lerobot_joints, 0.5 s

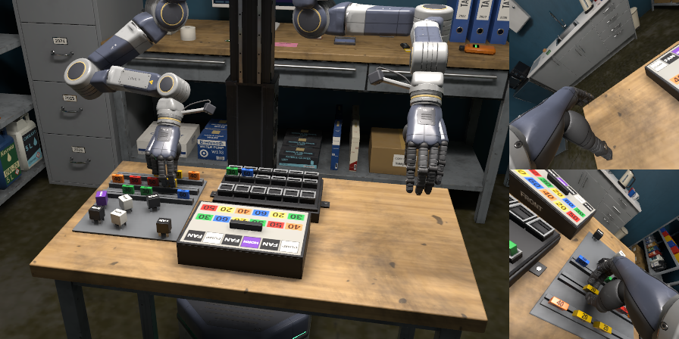R joints 54 53 -112 118 12 -79 73, 406 -112 921, 0 0 -100, 100 2 0, 13, tips 15 32 124, 24 62 125, 6 58 125, -10 40 66, -22 39 60. L joints 76 90 -91 79 88 -52 5, 548 455 1071, 0 -1 -100, -100 -1 0, 96, tips 15 12 123, 21 -106 124, 4 -106 125, -13 -107 122, -28 -104 102. Torso joints 664. Base. Camera 1526 317 1566, -87 -16 -46, -19 98 0
{"right_j1.pos": 54.0, "right_j2.pos": 52.9, "right_j3.pos": -112.2, "right_j4.pos": 118.2, "right_j5.pos": 12.3, "right_j6.pos": -79.1, "right_j7.pos": 73.0, "right_grip.pos": 13, "right_thumb_x.pos": 14.9, "right_thumb_y.pos": 32.4, "right_thumb_z.pos": 124.2, "right_index_x.pos": 23.6, "right_index_y.pos": 62.4, "right_index_z.pos": 124.9, "right_middle_x.pos": 6.4, "right_middle_y.pos": 57.8, "right_middle_z.pos": 125.2, "right_ring_x.pos": -9.9, "right_ring_y.pos": 39.9, "right_ring_z.pos": 66.0, "right_little_x.pos": -21.5, "right_little_y.pos": 38.7, "right_little_z.pos": 59.7, "left_j1.pos": 75.9, "left_j2.pos": 90.4, "left_j3.pos": -91.4, "left_j4.pos": 79.1, "left_j5.pos": 87.9, "left_j6.pos": -51.9, "left_j7.pos": 5.2, "left_grip.pos": 100, "left_thumb_x.pos": 15.1, "left_thumb_y.pos": 12.0, "left_thumb_z.pos": 123.1, "left_index_x.pos": 21.1, "left_index_y.pos": -105.7, "left_index_z.pos": 124.2, "left_middle_x.pos": 4.0, "left_middle_y.pos": -106.2, "left_middle_z.pos": 125.3, "left_ring_x.pos": -12.5, "left_ring_y.pos": -106.9, "left_ring_z.pos": 121.5, "left_little_x.pos": -28.1, "left_little_y.pos": -104.4, "left_little_z.pos": 102.2, "t1.pos": 664.1, "forward.pos": 0.0, "left.pos": 0.0, "turn_left.pos": 0.0}

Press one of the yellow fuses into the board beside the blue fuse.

{"right_j1.pos": 54.2, "right_j2.pos": 53.1, "right_j3.pos": -112.3, "right_j4.pos": 118.1, "right_j5.pos": 12.6, "right_j6.pos": -78.5, "right_j7.pos": 72.5, "right_grip.pos": 8, "right_thumb_x.pos": 15.0, "right_thumb_y.pos": 32.8, "right_thumb_z.pos": 124.3, "right_index_x.pos": 23.6, "right_index_y.pos": 56.2, "right_index_z.pos": 125.0, "right_middle_x.pos": 6.5, "right_middle_y.pos": 55.8, "right_middle_z.pos": 124.7, "right_ring_x.pos": -10.0, "right_ring_y.pos": 40.2, "right_ring_z.pos": 65.4, "right_little_x.pos": -21.3, "right_little_y.pos": 38.6, "right_little_z.pos": 59.8, "left_j1.pos": 75.9, "left_j2.pos": 90.4, "left_j3.pos": -91.4, "left_j4.pos": 79.1, "left_j5.pos": 87.9, "left_j6.pos": -51.9, "left_j7.pos": 5.2, "left_grip.pos": 100, "left_thumb_x.pos": 15.1, "left_thumb_y.pos": 12.0, "left_thumb_z.pos": 123.1, "left_index_x.pos": 21.1, "left_index_y.pos": -105.7, "left_index_z.pos": 124.2, "left_middle_x.pos": 4.0, "left_middle_y.pos": -106.2, "left_middle_z.pos": 125.3, "left_ring_x.pos": -12.5, "left_ring_y.pos": -106.9, "left_ring_z.pos": 121.5, "left_little_x.pos": -28.1, "left_little_y.pos": -104.4, "left_little_z.pos": 102.2, "t1.pos": 664.0, "forward.pos": 0.0, "left.pos": 0.0, "turn_left.pos": 0.0}
